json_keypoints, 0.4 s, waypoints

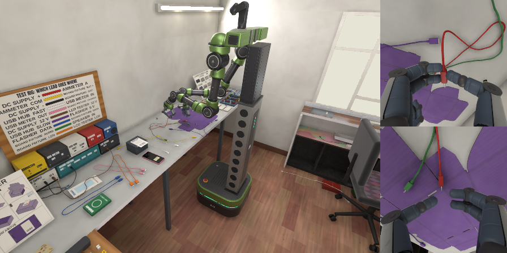R 455 41 853, 2 -5 -100, 87 -50 4, 20, tips 0 -19 129, 12 18 130, -12 18 130. L 519 221 902, 0 0 -100, 97 24 0, 5, tips 0 12 127, 12 -10 130, -12 -10 130. Base. Camera -524 1483 1757, 47 -73 -50, -83 -55 2
{"right": {"points": [452.4, 46.7, 972.9, 437.8, 50.9, 852.2, 472.8, 30.8, 854.0], "thumb": [0.0, -19.1, 129.4], "index": [11.5, 18.4, 130.3], "middle": [-11.5, 18.4, 130.3]}, "left": {"points": [519.3, 221.7, 1022.0, 531.3, 224.3, 901.9, 506.9, 218.2, 902.0], "thumb": [0.0, 12.3, 126.7], "index": [11.5, -10.4, 129.6], "middle": [-11.5, -9.6, 129.5]}, "base": [0.0, 0.0, 0.000]}

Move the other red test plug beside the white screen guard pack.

{"right": {"points": [463.3, 65.7, 919.7, 448.7, 70.9, 799.0, 482.8, 49.5, 800.7], "thumb": [0.0, -19.6, 128.9], "index": [11.5, 18.3, 130.2], "middle": [-11.5, 18.3, 130.4]}, "left": {"points": [518.8, 220.7, 1022.1, 528.3, 222.7, 902.1, 508.9, 217.9, 902.1], "thumb": [0.0, 7.6, 124.6], "index": [11.5, -7.4, 127.6], "middle": [-11.5, -4.9, 127.0]}}
